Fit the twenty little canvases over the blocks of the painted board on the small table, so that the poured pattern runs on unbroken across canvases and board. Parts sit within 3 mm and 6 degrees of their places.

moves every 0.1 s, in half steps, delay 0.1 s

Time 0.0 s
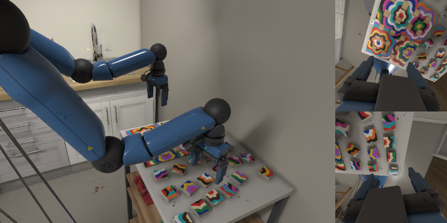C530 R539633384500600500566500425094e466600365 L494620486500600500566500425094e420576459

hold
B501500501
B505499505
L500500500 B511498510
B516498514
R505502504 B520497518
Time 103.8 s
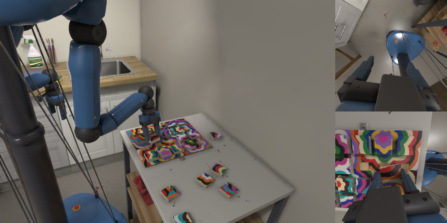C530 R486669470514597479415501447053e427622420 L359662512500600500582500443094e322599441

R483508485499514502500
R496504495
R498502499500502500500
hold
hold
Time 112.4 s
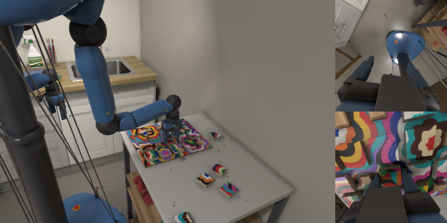C530 R514677482500600500590500543058e446624440 L359662512500600500582500443094e322599441

R501456498
R506460492500504500500
R515472479500510500508
R537480453500524500500
R556484427500538500500
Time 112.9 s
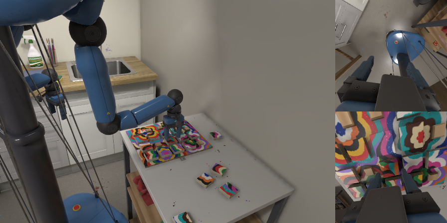C530 R518669477500600500594500535058e448624440 L359662512500600500582500443094e322599441

R567490410500546500500
R576492402500550500500
R577496400498552499500
R577500400498552499500
R575508399497552500500
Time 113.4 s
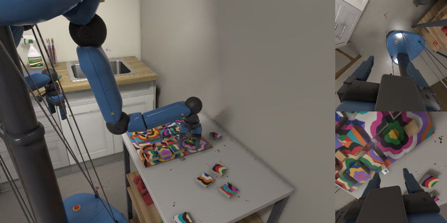C530 R538667451500600501599500488066e460622439 L359662512500600500582500443094e322599441

R577512397497552500500
R578510399498552499500
R578508399498554499500
R578506399498554499500
R576506402498550499500
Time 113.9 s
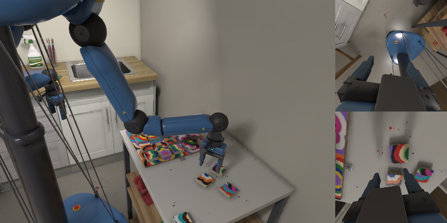C530 R559670422500600500581500441066e480615431 L359662512500600500582500443094e322599441

R566512412500546500500
R556516427500538500500
R537512453498524499500
R518504478498512499500
R506500495
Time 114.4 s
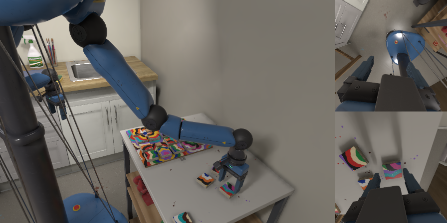C530 R572673405499600500560501420066e495605423 L359662512500600500582500443094e322599441

R503500500
hold
hold
hold
R500516500
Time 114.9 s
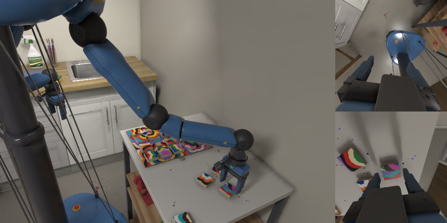C530 R572673405500600500560500420066e495604423 L359662512500600500582500443094e322599441

R502532501
R500532503
R500522500500500497460
R500510500501500498460
R500502500500500500460
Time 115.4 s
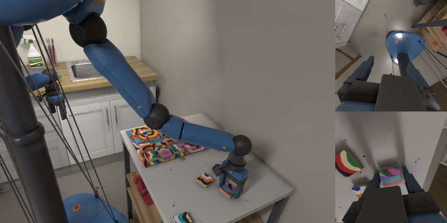C530 R572680406500600500560500420066e496604423 L359662512500600500582500443094e322599441

R500498500
R497500500500500500460
R500500500500500500490
R500496500500500500490
R500480500500500500490
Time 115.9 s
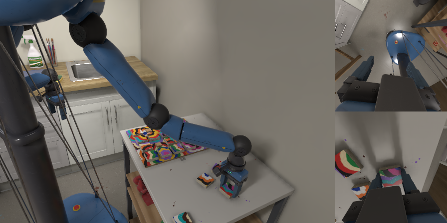C530 R572679406500600500560500420053e496604423 L359662512500600500582500443094e322599441

R499462502
R494462508500502500500
R484472523
R464480553500502500500
R445486579500504500500
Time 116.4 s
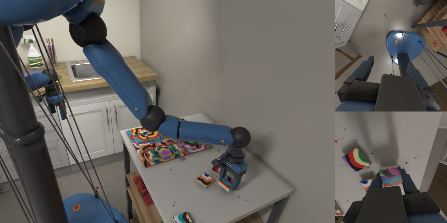C530 R568671412501600500559499420053e489609427 L359662512500600500582500443094e322599441

R434490598500506500500
R427492608502506501500
R424494613500506503500
R425492611500506503500
R425488611502506501500
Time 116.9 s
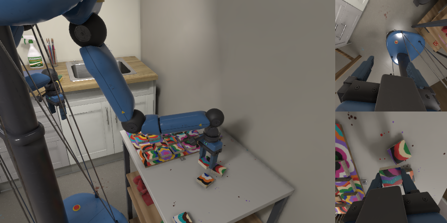C530 R549668440500600499555499416053e469619437 L359662512500600500582500443094e321599441

R423484610502506501500
R425490611502506501500
R425498611502506501500
R425502611502506501500
R425502611502506501500
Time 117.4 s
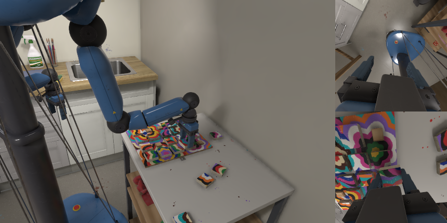C530 R528666470500600499550499413053e455623442 L359662512500600500582500443094e322599441

R425504611
R426506612502504501500
R426506612502506501500
R426508609502506501500
R433518600502506501500
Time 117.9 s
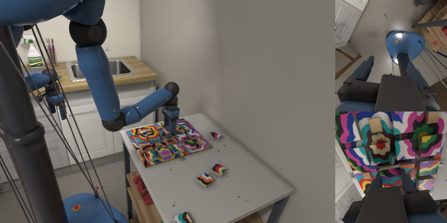C530 R508667501500600499546499411053e451623447 L359662512500600500582500443094e322599441

R446524582
R464518553502502501500
R483508527
R495502511
R498502503500502500500
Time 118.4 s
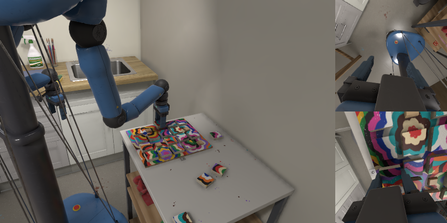C530 R499671513500600500544500410053e451623451 L359662512500600500582500443094e322599441

hold
hold
hold
R502514501501498498500
R503528500
R501530498
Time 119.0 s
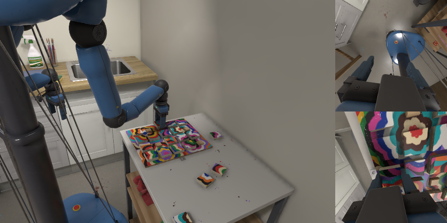C530 R499674513500600500544500410053e451623450 L359662512500600500582500443094e322599441

R500522500500500500510
R500512500500500500505
hold
hold
R500500500
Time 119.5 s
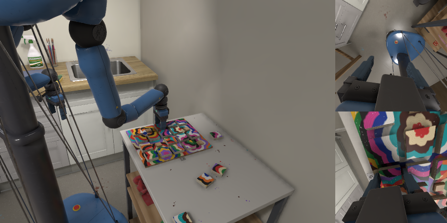C530 R499678513500600500544500410062e450623450 L359662512500600500582500443094e322599441

hold
hold
hold
R500476500
R503456500
R511458498
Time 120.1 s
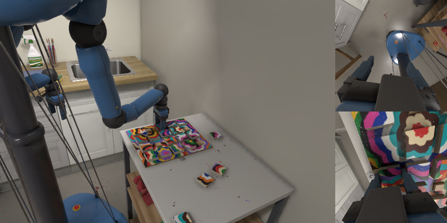C530 R499674513501600500544500410058e451623450 L359662512500600500582500443094e322599441

R528470496500502497508
R567478489501504496500
R606482483502504494500
R631488479503504492500
R641494476503506492500
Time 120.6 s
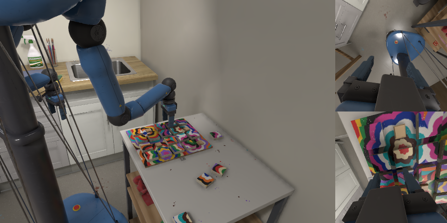C530 R521667510505600502541500409066e460620455 L359662512500600500582500443094e322599441

R646496475504506491500
R646498475504506491500
R644502476503506490500
R641506476503506490500
R628518479504506491500
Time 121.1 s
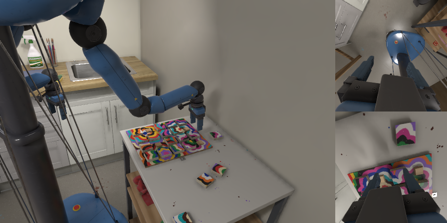C530 R557667504512599504536500407066e484609461 L359662512500600500582500443094e322599441

R606530483503504492500
R567524489
R531508495501502496500
R510502500
R503500500
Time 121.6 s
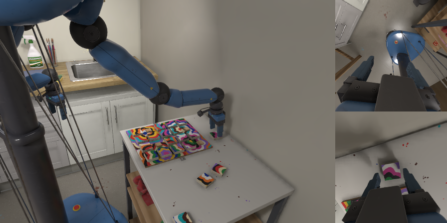C530 R577672500516599506533500406066e497599463 L359662512500600500582500443094e322599441

hold
hold
hold
hold
R499518502
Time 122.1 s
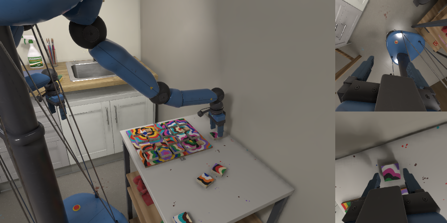C530 R578672500517598506533500406066e497599463 L359662512500600500582500443094e322599441

R499534502
R500532500
R500522500500500500460
R498510499500500500460
R500502500500500500460
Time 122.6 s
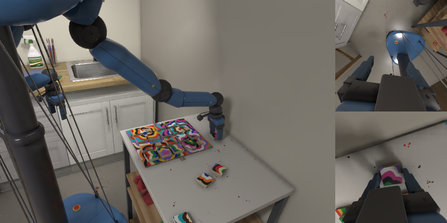C530 R577679500516598506533500406064e499596464 L359662512500600500582500443094e322599441

R500500500500500500460
R500500500500500500490
R500500500500500500490
R500496500500500500490
R500478500
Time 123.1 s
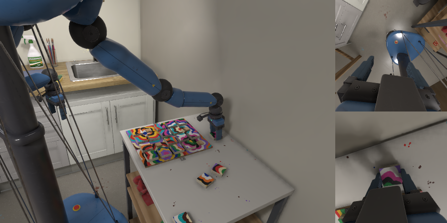C530 R577679500516598506533500406053e499596464 L359662512500600500582500443094e322599441

R498460499
R489456492500498500500
R476460482500496500500
R453470463500494500500
R429478444500492500500
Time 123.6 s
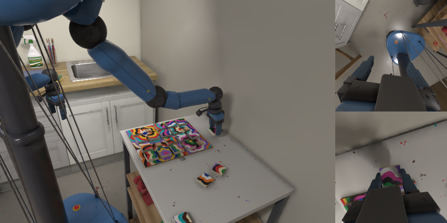C530 R572668496517598506536500407053e490606459 L359662512500600500582500443094e322599441

R418496436500490500500
R414516435499490502500
R433522449499492502500
R463514473499494502500
R485506489
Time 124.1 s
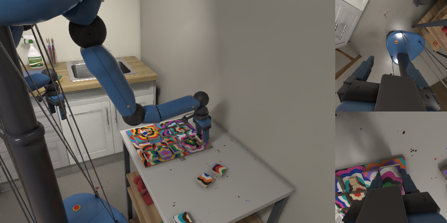C530 R553670482516598507543500410053e470618448 L358662512500600500582500443094e322599441

R494504495
hold
hold
hold
R500516500
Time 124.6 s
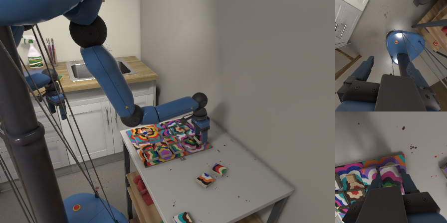C530 R553671482516598507543500410053e470619448 L359662512500600500582500443094e322599441

R500530500
R500530500501500498500
R500524500501500498510
R500512500500500500505
hold
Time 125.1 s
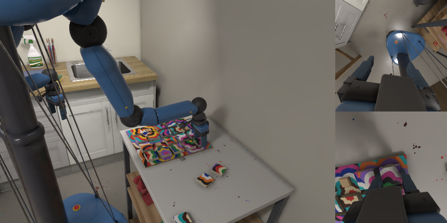C530 R553677482516598508543500410053e469619448 L359662512500600500582500443094e322599441

hold
hold
hold
hold
hold
hold
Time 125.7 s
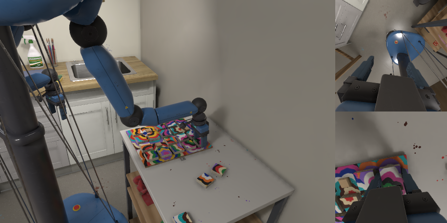C530 R553677482516598507543500410058e469619448 L359662512500600500582500443094e322599441

hold
R500478500
R501458498
R503460490500498500500
R506470477499494502508
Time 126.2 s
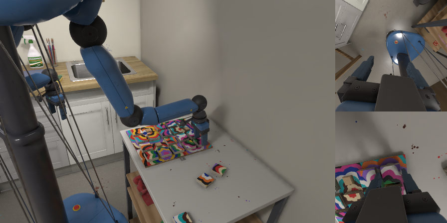C530 R553671481516598507544500410058e469619447 L359662512500600500582500443094e322599441

R515478449498484506500
R526484420496476509500
R533494400494470508500
R534502391493466510500
R535508390491466509500
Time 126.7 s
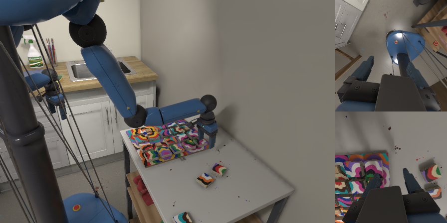C530 R559667462509599507561500421066e477616442 L359662512500600500582500443094e322599441

R533516393491468509500
R529522402493470507500
R523522420492476504500
R515514449493484503500
R509506477
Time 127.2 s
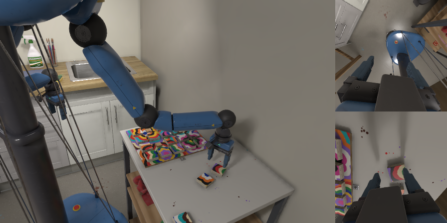C530 R567672435500600501581500441066e487611435 L359662512500600500582500443094e322599441

R503502492497498500500
hold
R500498500500498500500
hold
hold
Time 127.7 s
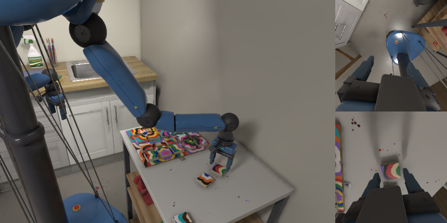C530 R568673434500600500582500442066e488610435 L359662512500600500582500443094e322599441

hold
R499516502
R499532502
R499530502
R502520501500500500460
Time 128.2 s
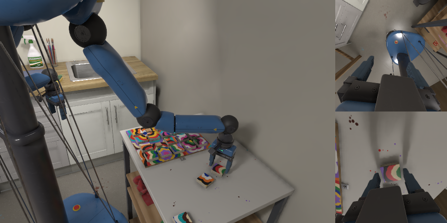C530 R567677434500600500582500442066e488610435 L359662512500600500582500443094e322599441

R500512500500500500460
R500504500501500498460
hold
hold
R500498500500500500460
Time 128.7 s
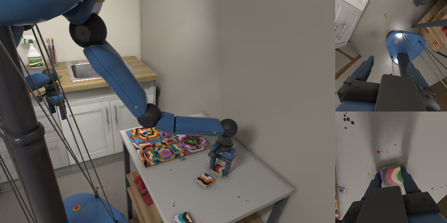C530 R568679434500600501582500442053e488610435 L359662512500600500582500443094e322599441

R500496500500500500490
R500478500500500500490
R497462500500502500490
R491462506
R478470514499504502500
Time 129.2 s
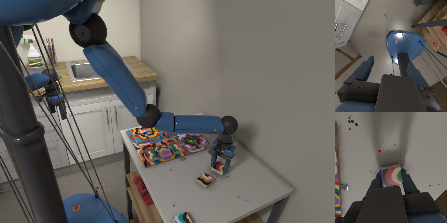C530 R567674434501600501581500442053e487611435 L359662512500600500582500443094e322599441

R450478528499510502500
R423484545500516500500
R405484557500520500500
R395482560500522500500
R391484562502522501500
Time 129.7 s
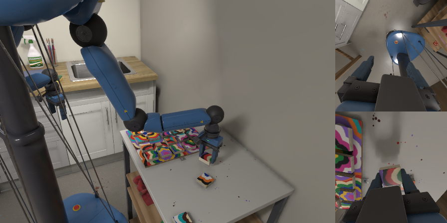C530 R549668445501600500573499431053e467620439 L359662512500600500582500443094e321599441

R391490562502522501500
R393496563500522503500
R393502563500524503500
R393506563502524501500
R395510563502522501500
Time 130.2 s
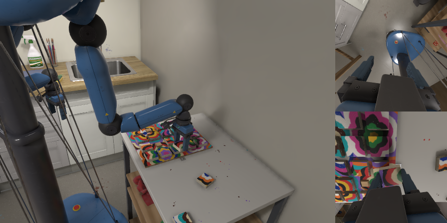C530 R519666462501600499556499417053e443624437 L359662512500600500582500443094e322599441

R406520555502520501500
R423528545502516501500
R452520529502510501500
R477510515502506501500
R491506506
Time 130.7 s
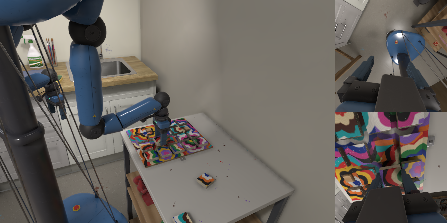C530 R499671474500600500544500410053e432624431 L359662512500600500582500443094e322599441

R496504502
hold
hold
hold
R502514501
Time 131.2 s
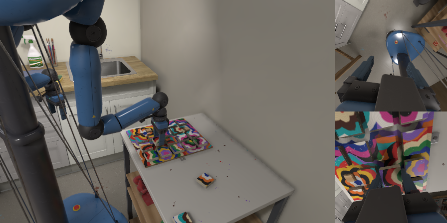C530 R498671474500600500543500410053e432624431 L359662512500600500582500443094e322599441

R502528501
R500528500501500498500
R500522500500500497510
R500512500498500499505
R500504500500500500500
